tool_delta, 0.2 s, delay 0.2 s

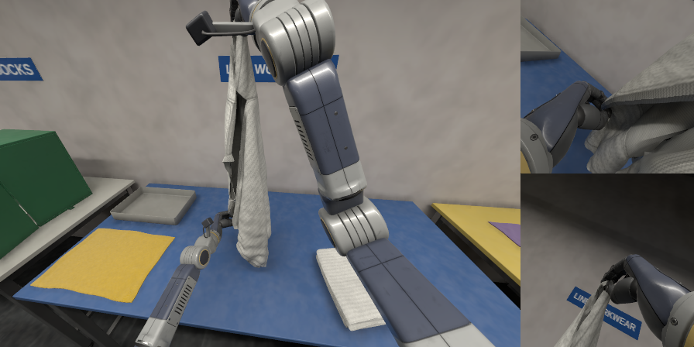R -46 -81 462, -31 27 91, -8 -96 25, 0, tips 11 52 119, 21 58 126, 3 61 126, -12 53 122, -28 54 109. L -93 528 540, 81 24 54, 56 0 -83, 0, tips 17 -53 119, 22 -62 126, 4 -57 125, -13 -52 122, -28 -54 109. Base. Head 6 30. Camera 746, 0 50 86, 100 0 0

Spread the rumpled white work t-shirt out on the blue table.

R498500499500500500500t510526482i499475488m502487494r500500500l500500500 L502499498500500501500t504474482i497530487m501511494r500501500l501502500 B500500500
